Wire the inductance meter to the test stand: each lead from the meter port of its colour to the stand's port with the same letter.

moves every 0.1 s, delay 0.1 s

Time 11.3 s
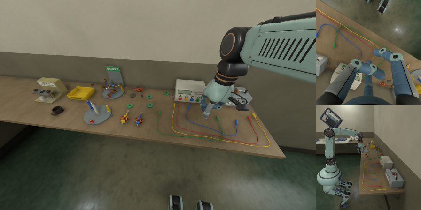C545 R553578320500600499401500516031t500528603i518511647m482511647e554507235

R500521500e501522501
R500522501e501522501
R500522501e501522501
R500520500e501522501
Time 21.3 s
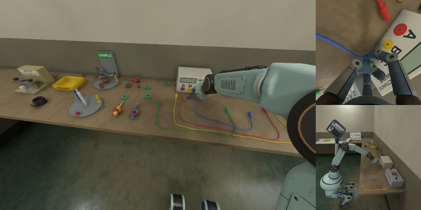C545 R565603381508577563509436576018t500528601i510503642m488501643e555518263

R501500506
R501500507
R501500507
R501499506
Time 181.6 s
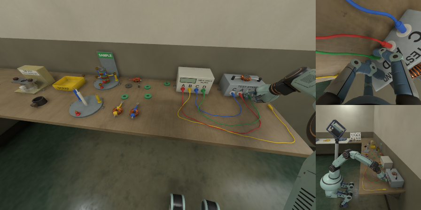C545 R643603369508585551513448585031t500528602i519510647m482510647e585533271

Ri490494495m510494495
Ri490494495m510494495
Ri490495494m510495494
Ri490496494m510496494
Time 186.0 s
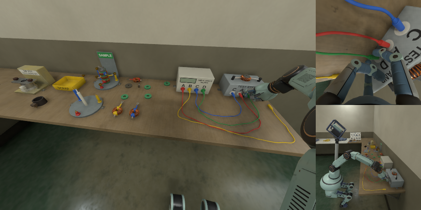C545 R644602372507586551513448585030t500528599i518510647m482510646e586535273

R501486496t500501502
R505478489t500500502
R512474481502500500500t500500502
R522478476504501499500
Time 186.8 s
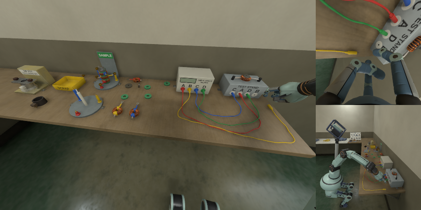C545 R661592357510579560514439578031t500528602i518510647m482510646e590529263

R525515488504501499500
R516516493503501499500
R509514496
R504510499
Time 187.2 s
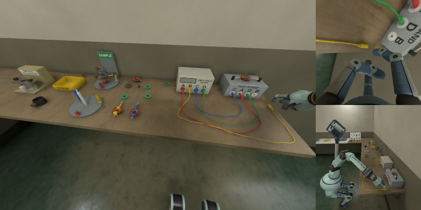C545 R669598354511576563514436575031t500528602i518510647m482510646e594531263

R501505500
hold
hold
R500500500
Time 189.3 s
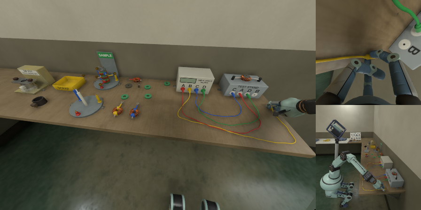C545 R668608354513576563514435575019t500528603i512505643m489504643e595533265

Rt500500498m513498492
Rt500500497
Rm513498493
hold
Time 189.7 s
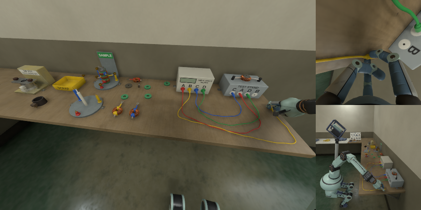C545 R668608354513576563514435575019t500528600i512504643m489503642e595533265

hold
R498489500
R494477501500499500500
R483471505500498500500
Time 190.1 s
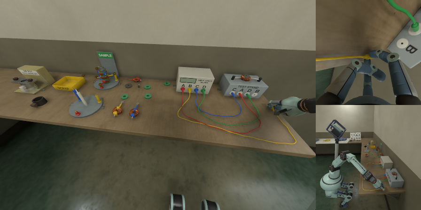C545 R667604354512576563514436575018t500528599i512504643m489503642e593532264

R473473509500497500500
R469485514500497501500
R474497517500498501500
R484504518
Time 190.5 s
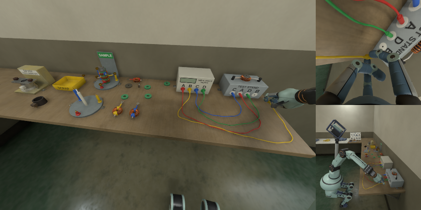C545 R655597360510577564512436576018t500528600i512504643m489503642e587528263

R493506514500499500500
R498505508
hold
hold
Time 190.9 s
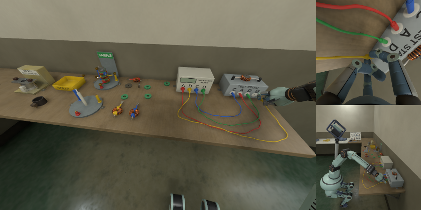C545 R653599364509577564511436576018t500528599i512504643m489503642e588529265

hold
R501503502501500500500t500500503
R501507504501499500500
R501508505501499500500
R501506506502499500500t500500499
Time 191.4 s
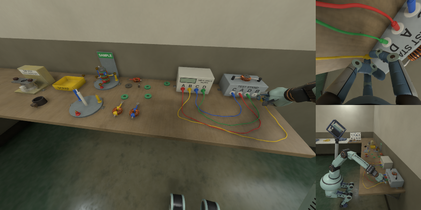C545 R654600365509576564510435575018t500528602i512504643m489503642e588531266

R500504506
R501503505
R501501506
R501500506
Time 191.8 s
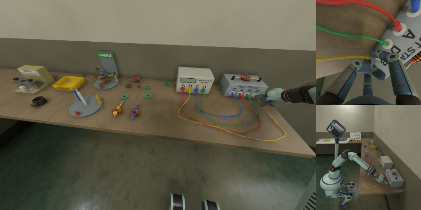C545 R654602367508575566510434574018t500528601i512504643m489503642e590533268

R500500507
R501500507
R501500506
R501499505
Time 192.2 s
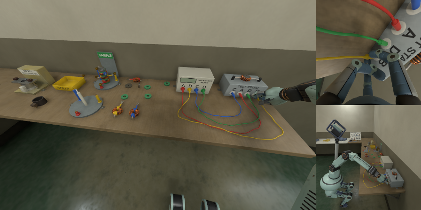C545 R655602370508575566510434574018t500528601i512503643m489503642e591535269

R500499503
R500500502
hold
hold
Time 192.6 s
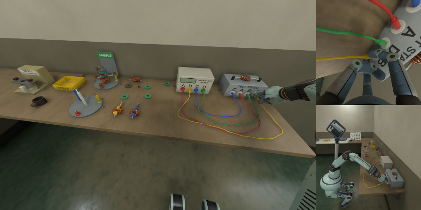C545 R655602371508575566510434574018t500528601i511502642m489501642e591535270

R500500502
hold
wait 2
Rt500500501i481494488m519495488
Ri481494487m519495487
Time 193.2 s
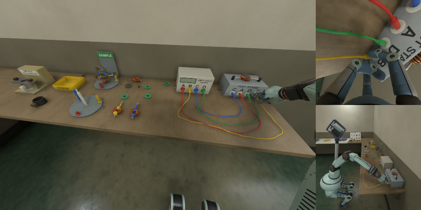C545 R655602372508575566510434574018t500528601i511501642m489500641e591535270

Rt500500501
Rt500500499i481497488
Rm519499489
hold
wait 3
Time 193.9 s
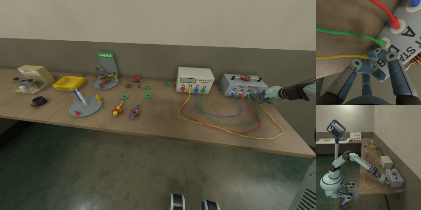C545 R655602372508575566510434574018t500528601i511499641m489498640e591535270

R501500501
R501500503
R502500504
R501500505
R501500506
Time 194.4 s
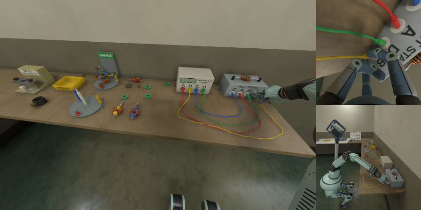C545 R655602373508575566510434574018t500528601i512497640m489497640e591536271

R501500507
hold
R500502501
R499501497
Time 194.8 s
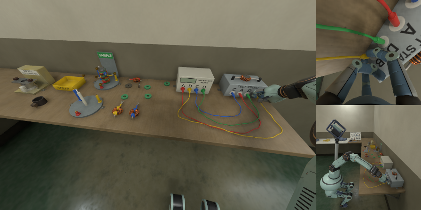C545 R655602374508575566510434574019t500528601i512496639m489496639e592537271

R499501497
hold
hold
hold
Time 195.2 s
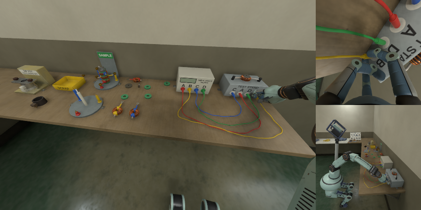C545 R655602373508575566510434574018t500528601i511498640m489497640e591536271

hold
hold
Ri507505500m493505500
Ri509505499m491505499
Ri509505498m491505498
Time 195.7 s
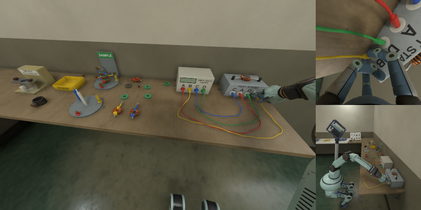C545 R655602373508575566510434574020t500528601i513500640m487499639e591536271

Rt500500501i511507501m489507501
Ri504507505m495507505
Rt500500502i498505505m502505505
Rt500500501i494503504m506503504
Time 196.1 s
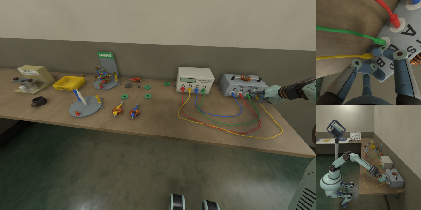C545 R655602373508575566510434574035t500528602i523508642m477507642e591536271

Ri496502503m504502503
Rm501502503
hold
Rm500501501
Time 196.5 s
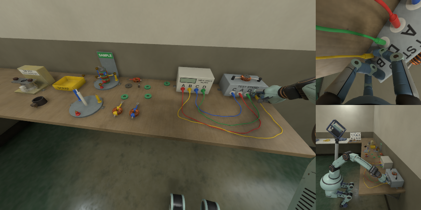C545 R655602373508575566510434574032t500528602i519510646m481510647e591536271

Rm501500500
R500500499499500500500
R499500495495500501500
R498501491491500501500
R498502489488501501500
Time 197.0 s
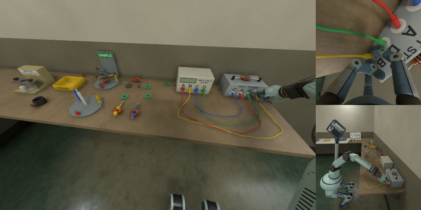C545 R655602371508579560510439579031t500528602i518510646m482510646e591537271

R498501489488501501500
R499501493493501501500
hold
hold
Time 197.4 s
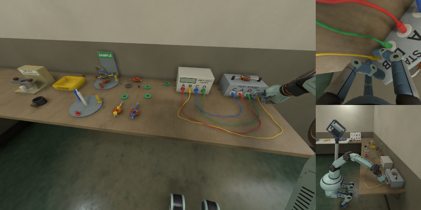C545 R654603367507586551513448585031t500528602i518510646m482510646e592538272

hold
Ri495497501m505498501
Ri490494495m510494495
Ri490494495m510494495
Ri490494495m510494495
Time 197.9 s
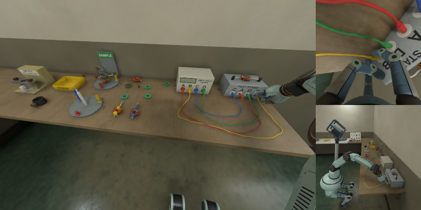C545 R654603367507586551512448585022t500528602i512507644m488507645e592538272

Ri490495494m510495494
hold
Ri493498495m507498495
Rt500499498i493499496m507499496
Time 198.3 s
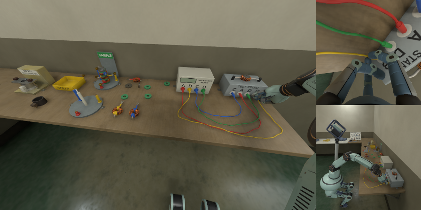C545 R654603367507586551512448585015t500528602i509503642m492503642e592538272

hold
hold
Rt500500497
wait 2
R500499504
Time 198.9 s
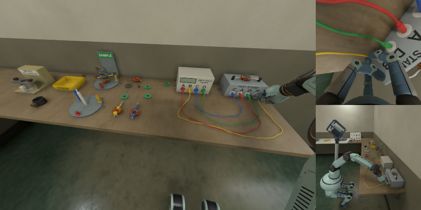C545 R654603367507586551512448585015t500528598i509503642m492504642e592538272

R501499509
R501499513
R501500515t500500503
R502499517t500499500i494506500m506506500
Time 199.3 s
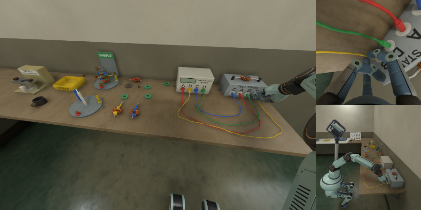C545 R655602371507586551512449585016t500528599i509494638m491494639e593541275

R502500518i498509502m503508502
R502500520i495509501m505509501
R501501520
R501501516
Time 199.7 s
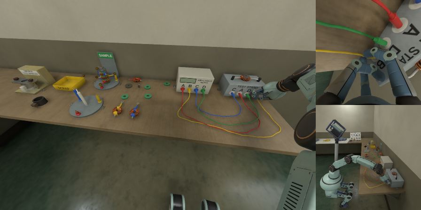C545 R656602375507586550513449585023t500527598i510487635m491487635e596547278

R500502512
R499503505
R498503498
R498504492
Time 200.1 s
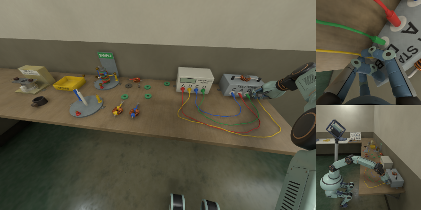C545 R656601374507586550513449585023t500527598i509487635m491487635e595545277

R498504490t500501502
R499503494500500500500t500500499i494506499m507506499
R499502498i493502497m508501497
Rt500500499m508500497
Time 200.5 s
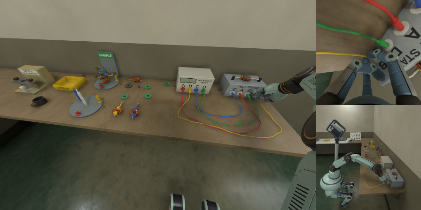C545 R655602370508586551512448585014t500527598i508499640m491499640e593541274

Ri493502497m508502497
Ri506503501m494503501
Rt500500501i505502500m495502500
Ri505502499
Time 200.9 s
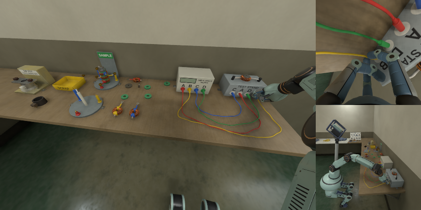C545 R655602370507586551512449585017t500527598i511501640m488501640e593541274

Rt500501502i505503500m495503500
Rt500501502i508508505m492508504
Rt500501503i503506504m496507504
Rt500500501i500504503m499505503
